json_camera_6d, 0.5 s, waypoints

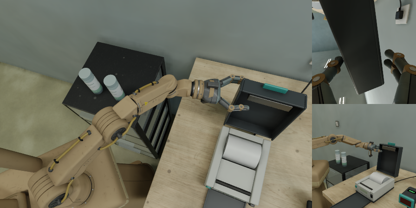R 264 -29 622, 99 11 -7, 13 -91 39, 69, tips 0 -43 123, 10 41 123, -10 41 123. Camera 1733, -12 -40 -91
{"arm": {"position": [0.264, -0.029, 0.622], "rotation": [0.020, 0.392, 0.920, 0.131, -0.913, 0.387], "gripper": 0.069, "thumb": [0.000, -0.043, 0.123], "index": [0.010, 0.041, 0.123], "middle": [-0.010, 0.041, 0.123]}}

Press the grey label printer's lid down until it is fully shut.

{"arm": {"position": [0.265, -0.028, 0.622], "rotation": [0.019, 0.392, 0.920, 0.129, -0.913, 0.387], "gripper": 0.070, "thumb": [0.000, -0.043, 0.122], "index": [0.010, 0.041, 0.123], "middle": [-0.010, 0.041, 0.123]}}
